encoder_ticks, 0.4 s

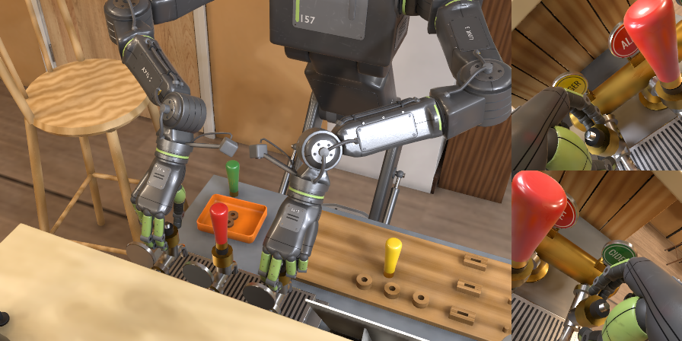R joints 85 26 -96 80 53 -64 68, 627 -108 154, 0 -1 -100, 100 -5 0, 41, tips 15 19 124, 24 75 126, 7 75 126, -10 40 63, -21 39 56. L joints 85 28 -96 80 55 -59 62, 626 112 153, 0 -1 -100, -100 5 0, 40, tips 16 -19 124, 24 -75 125, 6 -74 125, -10 -41 63, -22 -40 56. Torso joints 424. Base. Camera 1284 384 985, -69 -33 -65, -42 91 -2
3017,2343,958,2955,2647,1319,2818,41,15,19,124,24,75,126,7,75,126,-10,40,63,-21,39,56,3020,2369,952,2963,2677,1375,2749,40,16,-19,124,24,-75,125,6,-74,125,-10,-41,63,-22,-40,56,424,0,0,2048

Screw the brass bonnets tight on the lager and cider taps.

3005,2399,979,2893,2937,1528,2218,41,15,19,124,24,75,126,7,74,126,-10,40,65,-21,39,59,3009,2244,969,2871,2613,1100,3123,40,15,-19,124,24,-75,125,6,-74,125,-10,-41,65,-21,-39,59,426,0,0,2048
